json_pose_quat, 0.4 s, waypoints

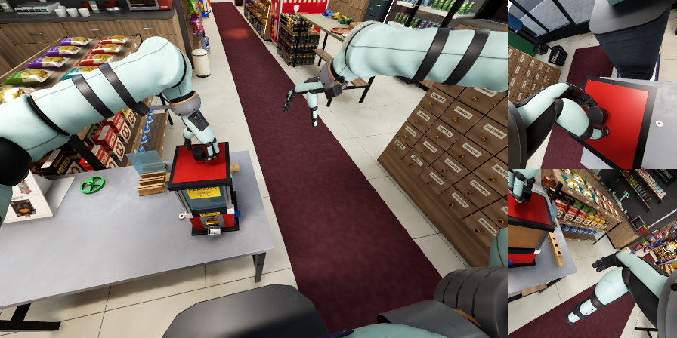R 510 -233 381, 0 0 -100, 87 49 0, 81, tips 13 -10 103, 18 89 104, 3 90 105. L 478 45 328, 20 29 -94, 53 77 35, 39, tips 13 -13 105, 18 -65 105, 4 -65 105. Base. Head -12 45. Camera 110 -18 665, 64 -15 -76, -21 -98 1
{"right": {"position": [0.510, -0.233, 0.381], "rotation": [0.001, -0.502, -0.865, -0.001], "gripper": 0.081, "thumb": [0.013, -0.010, 0.103], "index": [0.018, 0.089, 0.104], "middle": [0.003, 0.090, 0.105]}, "left": {"position": [0.478, 0.045, 0.328], "rotation": [0.055, 0.295, 0.939, 0.170], "gripper": 0.039, "thumb": [0.013, -0.013, 0.105], "index": [0.018, -0.065, 0.105], "middle": [0.004, -0.065, 0.105]}, "base": [0.000, 0.000, 0.000], "head": [-0.208, 0.787]}

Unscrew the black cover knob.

{"left": {"position": [0.477, 0.046, 0.328], "rotation": [0.124, 0.666, 0.724, 0.132], "gripper": 0.040}, "head": [-0.206, 0.787]}
